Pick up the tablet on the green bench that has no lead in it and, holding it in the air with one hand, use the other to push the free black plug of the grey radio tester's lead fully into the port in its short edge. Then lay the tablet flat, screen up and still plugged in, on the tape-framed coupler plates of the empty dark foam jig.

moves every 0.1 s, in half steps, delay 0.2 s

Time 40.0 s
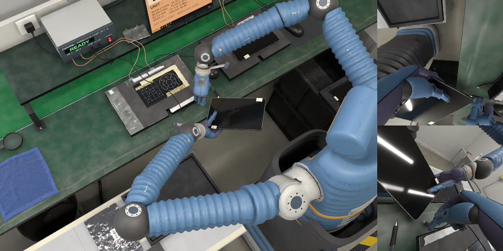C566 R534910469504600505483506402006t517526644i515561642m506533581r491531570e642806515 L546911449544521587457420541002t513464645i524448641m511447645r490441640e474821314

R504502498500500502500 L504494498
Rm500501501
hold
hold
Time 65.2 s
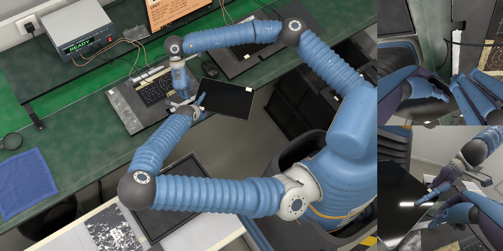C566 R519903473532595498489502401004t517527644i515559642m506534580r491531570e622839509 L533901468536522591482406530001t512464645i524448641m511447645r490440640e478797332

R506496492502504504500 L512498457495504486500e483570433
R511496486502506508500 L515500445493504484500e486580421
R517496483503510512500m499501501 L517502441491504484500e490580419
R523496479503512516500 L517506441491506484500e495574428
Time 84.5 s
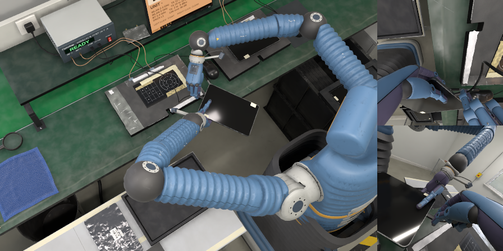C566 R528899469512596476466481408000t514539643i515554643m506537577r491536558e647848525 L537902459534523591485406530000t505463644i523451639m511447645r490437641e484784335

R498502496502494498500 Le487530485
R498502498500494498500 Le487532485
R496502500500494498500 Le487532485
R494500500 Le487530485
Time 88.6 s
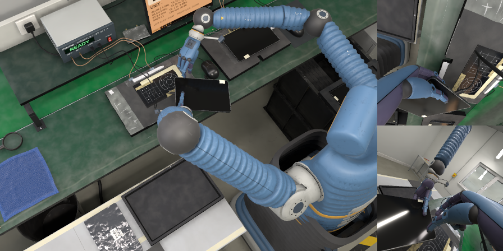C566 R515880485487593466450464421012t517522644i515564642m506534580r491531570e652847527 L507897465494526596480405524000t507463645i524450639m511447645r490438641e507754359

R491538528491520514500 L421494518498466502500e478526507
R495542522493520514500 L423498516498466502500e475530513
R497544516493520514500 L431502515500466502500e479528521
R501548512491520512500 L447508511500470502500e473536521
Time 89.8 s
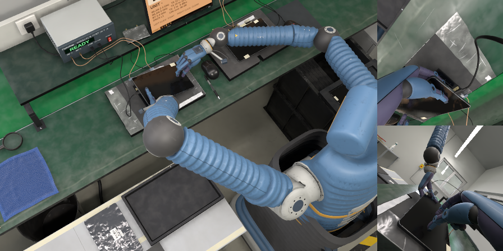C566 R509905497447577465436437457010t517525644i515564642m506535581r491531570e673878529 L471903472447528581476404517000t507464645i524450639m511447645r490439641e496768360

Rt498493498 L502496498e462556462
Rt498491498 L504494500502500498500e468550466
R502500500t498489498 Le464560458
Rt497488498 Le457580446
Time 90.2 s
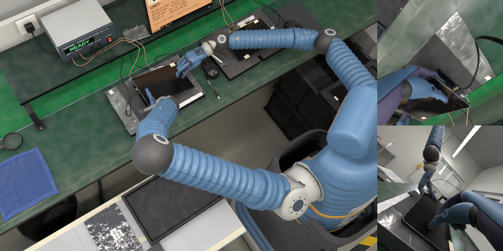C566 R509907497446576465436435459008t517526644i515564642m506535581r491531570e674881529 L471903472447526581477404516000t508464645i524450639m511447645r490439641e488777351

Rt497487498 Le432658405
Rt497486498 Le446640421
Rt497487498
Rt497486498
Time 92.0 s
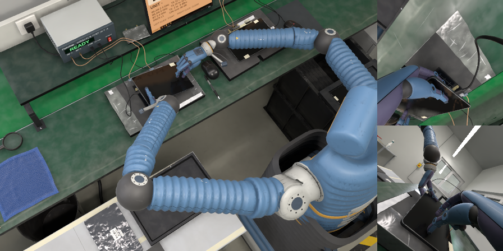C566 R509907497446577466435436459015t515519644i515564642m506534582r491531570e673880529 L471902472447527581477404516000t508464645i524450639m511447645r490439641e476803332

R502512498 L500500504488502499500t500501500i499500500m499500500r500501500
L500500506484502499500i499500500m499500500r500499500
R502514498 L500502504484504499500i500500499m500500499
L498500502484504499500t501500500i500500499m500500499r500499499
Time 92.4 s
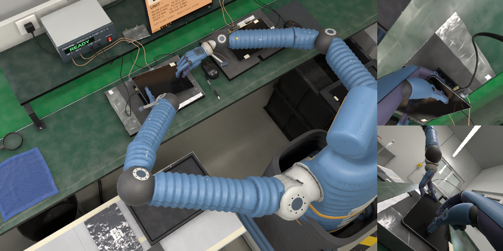C566 R510907497446577466435436459015t515520644i515564642m506535582r491531570e674880529 L471903473448531580477405522003t507465645i524448640m511446646r491438642e477800336

L496498496482502497500t500501500i500500499m500499499r500499499
Rt498484496 L493496486484504495500t501505501i500496500m499496499r500496499
Rt498483496 L491496476486508493500t504512500i500489501m499492497r500496498
R500510496m499500501 L486500465484512491500t505515500i500484502m497487497r499494497
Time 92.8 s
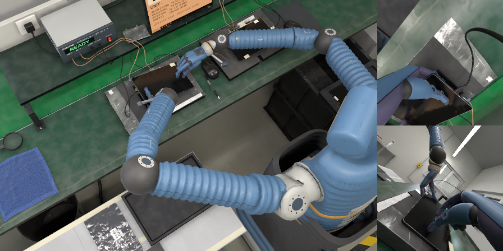C566 R510908497446577466435436459014t515521644i515565642m506535582r491531570e673880529 L470904472451541577478409534008t507467645i524445639m511444645r490435641e479793342

Rt498483496 L484500463482516491500t505511499i499484501m497489496r499497498
Rt498483496 L486502463482516491500i498489501m495494497r499501498
L488502465482516491500i499500501m496497499r500504498
R502510498t498483496 L489502469482514491500i499505501m497500500r500505498
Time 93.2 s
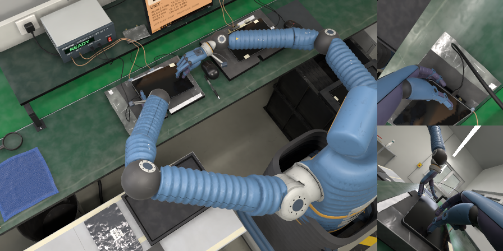C566 R509908497446577466435436459014t515520644i515565642m505535583r491531570e673881529 L467905466461552576477414546039t513483645i524426641m508431641r489428638e481790338

L491498476482512493500t501500500i500506500m499502501r500505498
L493496480482510493500i500504500m500502502r500505499
Rt498482497 L493496482482508493500i500504500r500505499
L493498482484504495500i500503500m502502501
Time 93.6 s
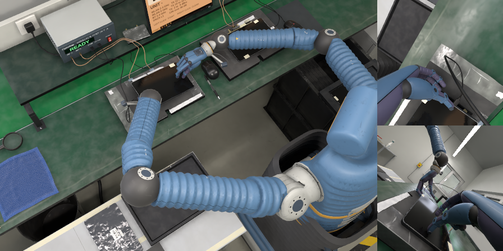C566 R509908497446577466435436459015t515520644i515565642m505535583r491531570e673881529 L465907459472563572477423559038t515483644i523430642m504431641r489430637e480792333

R502512498 L493496482486504495500r501504499
L495494482488504495500
Rt499483497 L495496482490502498500r500499501
L499494478
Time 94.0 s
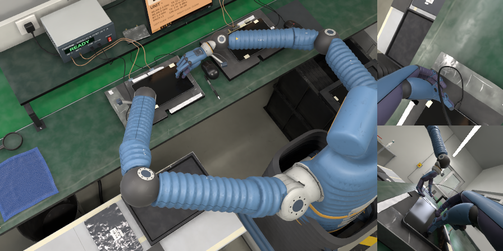C566 R509907497446577466435436459015t514519644i515565642m505535583r491531570e673881529 L464908455477572566476431568035t515483644i523433642m506433642r490435636e480792333

R502512498 L503488472498500500500r500498501
R502498498 L514482463
R506482498 L522476453
R518458501 L533464444
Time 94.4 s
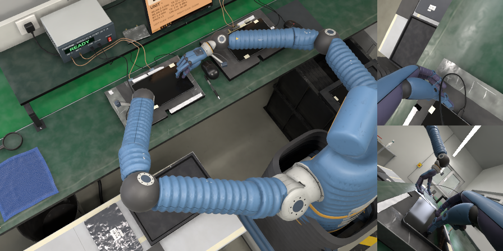C566 R509907497446577466435436459015t514519645i515565642m505534583r491531570e673881529 L464907449479574563476433571035t515483644i523433642m506434642r490433637e480792329

R530440501t499491498m500501500 L541456436
R542434502t501505500 L545448436
R550442502t501510500 L543448440
R556448507t501509500 L534458452e513510443
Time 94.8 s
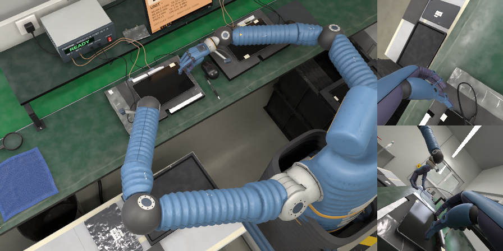C566 R513899497446577466435436459027t514508644i515565642m505535583r491531570e677875531 L471900437478574563476433570035t515483644i523433642m506434642r490433638e482794314

R558456507t500505500m500500501 L526468467
R554464507 L515482483
R546472504 L504492494
R536480504
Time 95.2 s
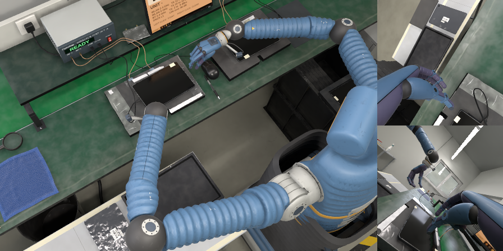C566 R525889499446577466435436459016t516519644i515565642m505535583r491531570e688868534 L477892428478574564476433570035t515483644i523433642m506434642r490433638e485796299

R526486501m501500500
R516490501
hold
L502496498
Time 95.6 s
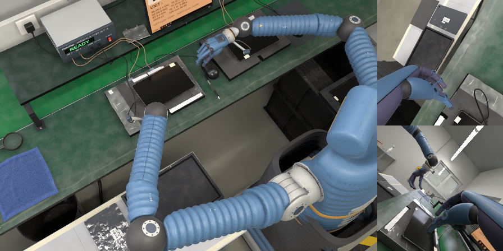C566 R531885499446577465435436459016t516519644i515565642m506535583r491531570e695866536 L477892428479574563476433571035t515483644i523433642m506434642r490433638e485797298

hold
hold
Rm501500500
hold
L502496496
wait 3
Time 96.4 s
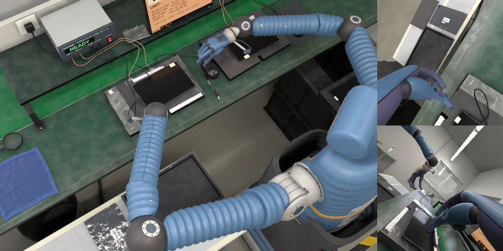C566 R532885499446577465435436459015t517520645i515564642m506535583r491531570e695865536 L477892428479575563476433571035t515483644i523433642m506434642r490433638e486797298

hold
hold
hold
hold
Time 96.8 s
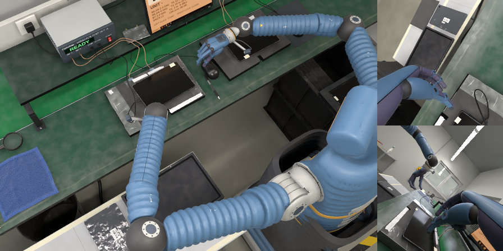C566 R532885499446577465435436459015t517520645i515564642m506535583r491531570e695865536 L477892427479574563476433571035t515483644i523433642m506434642r490433638e486797298

hold
hold
hold
hold
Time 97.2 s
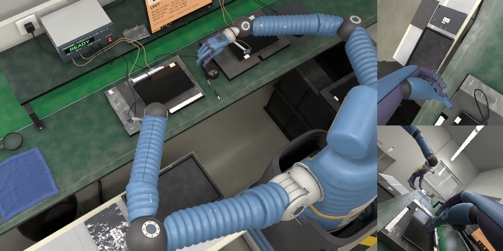C566 R532885499446577465435436459015t517520645i515564642m506535583r491531570e695865536 L477892427479574563476433571035t515483644i523433642m506434642r490433638e486797298

hold
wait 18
Rm500500499
done
